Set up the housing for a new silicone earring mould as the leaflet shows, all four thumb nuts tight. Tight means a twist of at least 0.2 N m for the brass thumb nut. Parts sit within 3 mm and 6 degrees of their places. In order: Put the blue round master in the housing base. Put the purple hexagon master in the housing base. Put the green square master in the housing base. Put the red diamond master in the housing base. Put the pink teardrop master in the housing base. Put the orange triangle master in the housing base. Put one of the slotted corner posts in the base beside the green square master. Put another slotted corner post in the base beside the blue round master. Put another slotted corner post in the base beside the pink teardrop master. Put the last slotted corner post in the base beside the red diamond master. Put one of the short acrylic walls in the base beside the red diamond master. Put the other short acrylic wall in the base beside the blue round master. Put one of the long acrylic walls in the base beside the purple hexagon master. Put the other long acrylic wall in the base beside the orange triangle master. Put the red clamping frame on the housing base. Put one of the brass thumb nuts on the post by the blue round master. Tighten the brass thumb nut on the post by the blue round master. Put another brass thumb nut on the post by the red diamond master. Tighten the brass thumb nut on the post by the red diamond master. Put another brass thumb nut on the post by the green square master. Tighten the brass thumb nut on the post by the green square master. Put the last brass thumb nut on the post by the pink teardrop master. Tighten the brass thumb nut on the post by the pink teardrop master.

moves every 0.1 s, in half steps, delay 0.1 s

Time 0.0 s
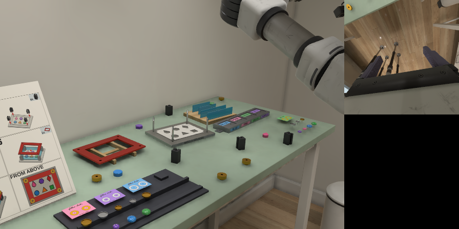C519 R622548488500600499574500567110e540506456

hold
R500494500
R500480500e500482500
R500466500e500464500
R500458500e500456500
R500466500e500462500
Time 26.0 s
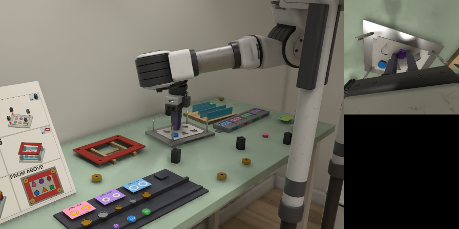C519 R508621568500600500536500593024e493549480

hold
R500500500
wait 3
R500500500500500500510
R500500500500500500506
hold
hold
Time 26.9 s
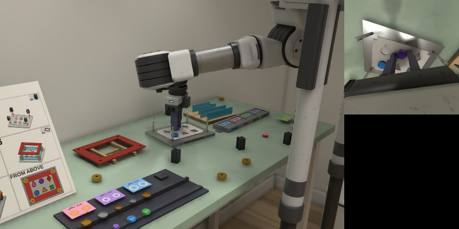C519 R508621568500600500536500593032e493549480

hold
R500492500
R500480500
R501452508
R506424517500498500510
R519422540
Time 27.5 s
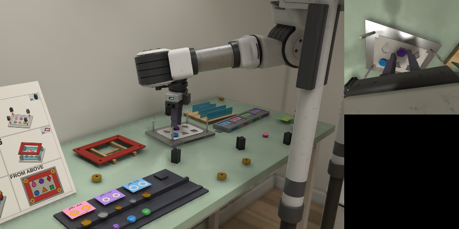C519 R508616568500600500536500593030e492547481

R529438563500498500500
R538464584500496500500e495494593
R543484596500494500500
R546498601500494500500
R546500603502494500500
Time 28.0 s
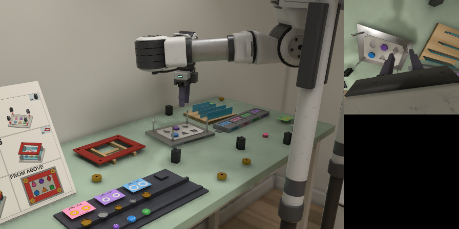C519 R516603586500600500533500594040e490541500

R548500605502494500500
R548500605
R548500605500496500500
R546500605502494500500
R546500605502494500500e550504599
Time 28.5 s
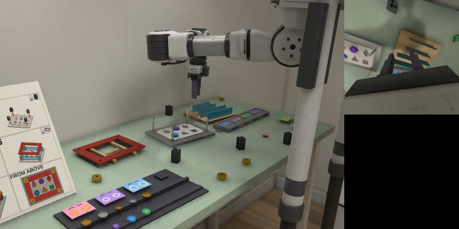C519 R528603614500600499528501596040e497541530

R546498605502494500500e558502598
R546498607502494500500e568504599
R546498607502494502500
R546502603502494502500
R544504600502496500500
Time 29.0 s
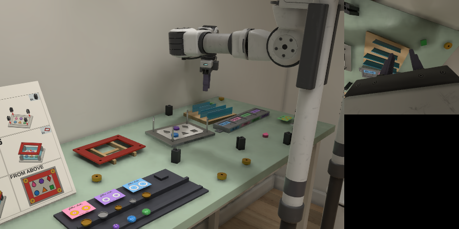C519 R541603642500600499523501597040e514541556

R533524577502498500500
R520550548502498502500
R504558522
R499550508
R498532500
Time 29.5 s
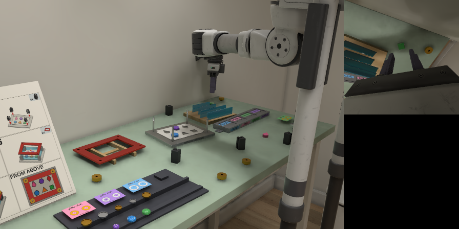C519 R548611659500600500520500598040e531544571

R498518500
R498506500
hold
hold
hold
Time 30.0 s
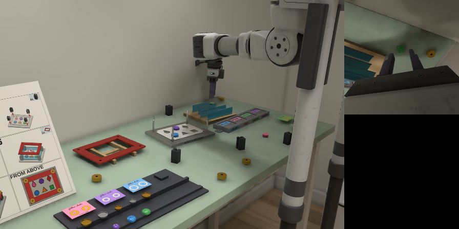C519 R548616659500600500520500598040e532546571

hold
R500514498
R500526498500498498500
R498534498
R498532498
R500526498
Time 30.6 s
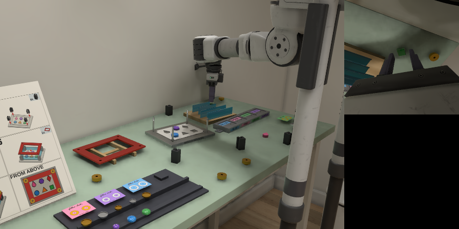C519 R548622658501600500519500598040e532549571

R500518498
R500512500
hold
hold
R500498500498500500472
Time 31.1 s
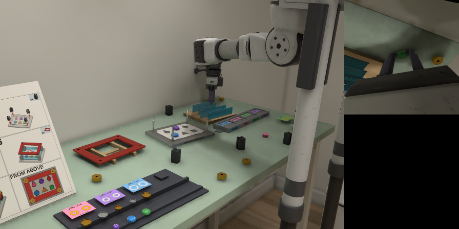C519 R548625658501600500519500598040e533551571

hold
R502500500500500500500
hold
hold
hold
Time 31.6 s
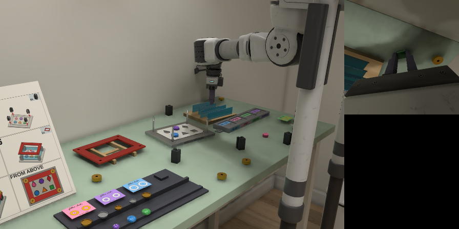C519 R548625658500600500519500598021e533551571

hold
hold
R500480500
R497458494500498500500
R493432477500494500500
R487420455500488500500
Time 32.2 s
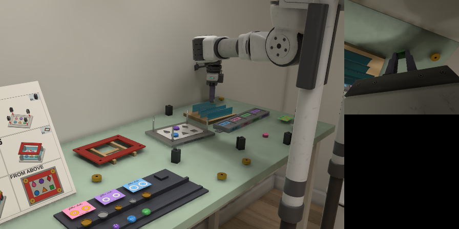C519 R548619657500600500518500598021e532549570

R479436426500480500500
R475464402498474498500
R471486391498472498500e418504413
R471496389498470498500e425514404
R471502387498468498500
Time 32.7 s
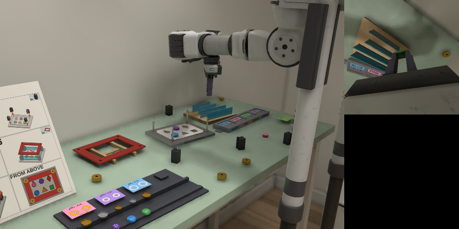C519 R542607635500600500498500600021e512543554

R471502387498468500500
R471502387498470500500
R471502387498470498500
R471504387498470498500
R471502387500470500500
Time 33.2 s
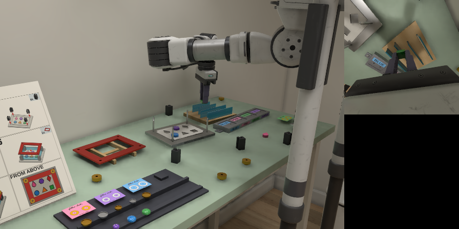C519 R534607605500600500470500596021e496545527

R471502387500470500500e477508384
R471502387498470500500e485510383
R471502387498468498500e495510382
R472504393498470498500
R478522414498476500500
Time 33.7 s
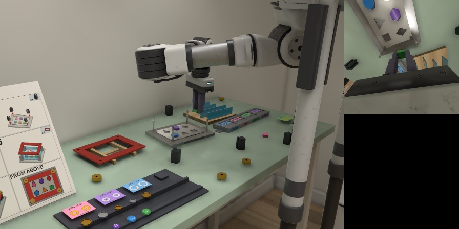C519 R526607573500600500443500582021e491547490

R485542441498484500500
R493548471500492500500
R497544490
R500530498
R500516500
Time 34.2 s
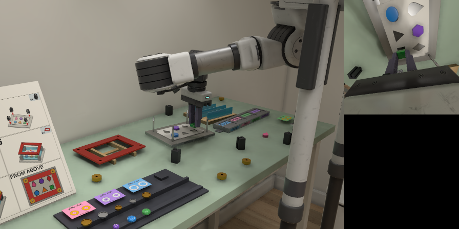C519 R524618565500600500437500578021e493551481

hold
hold
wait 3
R500506500
R500512500
R500512500
